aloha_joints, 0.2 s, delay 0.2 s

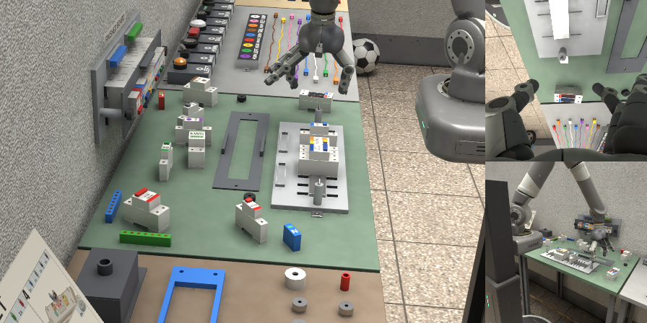R joints 54 25 10 123 -32 34 -28, 370 -353 112, -2 -15 -99, 99 -11 0, 103, tips 0 -64 176, 30 123 158, 0 62 178, -30 125 157. Torso joints 822. Camera 418 1530 837, 7 -89 -45, -100 -9 4
[0.936, 0.430, 0.176, 2.140, -0.550, 0.600, -0.481, 0.68, 0.000, -0.064, 0.176, 0.030, 0.123, 0.158, 0.000, 0.062, 0.178, -0.030, 0.125, 0.157, 0.822]

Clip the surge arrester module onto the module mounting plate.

[1.057, 0.600, 0.179, 1.902, -0.516, 0.688, -0.679, 0.68, 0.000, -0.065, 0.176, 0.030, 0.125, 0.157, 0.000, 0.062, 0.178, -0.030, 0.125, 0.157, 0.822]
